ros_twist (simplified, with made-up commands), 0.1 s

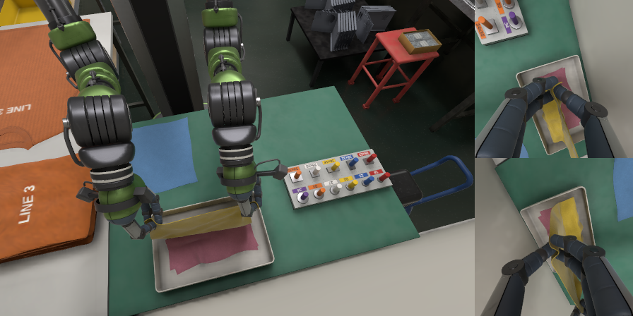R 715 -51 210, 19 8 -98, -95 27 -16, 0, tips 0 -4 146, 12 4 146, -12 5 148. L 722 166 195, 24 20 -95, 91 -38 15, 0, tips 0 6 146, 12 -3 147, -12 -4 147. Base. Camera 861 95 707, -45 11 -89, 24 97 0

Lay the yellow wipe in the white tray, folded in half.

right_twist: {linear: {x: 0.052, y: 0.000, z: -0.043}, angular: {x: -0.04, y: 0.00, z: 0.00}}
right_gripper: {position: 0.000}
right_thumb: {thumb_x: 0.000, thumb_y: 0.000, thumb_z: 0.000}
right_index: {index_x: 0.000, index_y: 0.000, index_z: 0.000}
right_middle: {middle_x: 0.000, middle_y: 0.000, middle_z: 0.000}
left_twist: {linear: {x: 0.052, y: -0.001, z: -0.045}, angular: {x: -0.01, y: -0.04, z: 0.00}}
left_gripper: {position: 0.000}
left_thumb: {thumb_x: 0.000, thumb_y: 0.000, thumb_z: 0.000}
left_index: {index_x: 0.000, index_y: 0.000, index_z: 0.000}
left_middle: {middle_x: 0.000, middle_y: 0.000, middle_z: 0.000}
cmd_vel: {linear: {x: 0.000, y: 0.000}, angular: {z: 0.00}}
